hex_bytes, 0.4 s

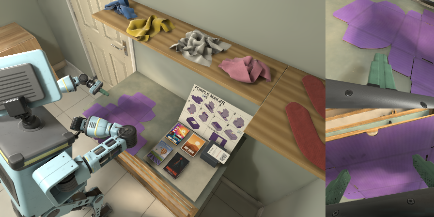R -422 1109 668, 25 92 30, -77 1 63, 110. L -425 1116 1018, 84 42 -35, -38 -1 -92, 0. Base. Camera 2015, 0 79 62, 100 -1 0

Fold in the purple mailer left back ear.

7D781A9C68035978210097A27C58AF7E2831809FFF800800800
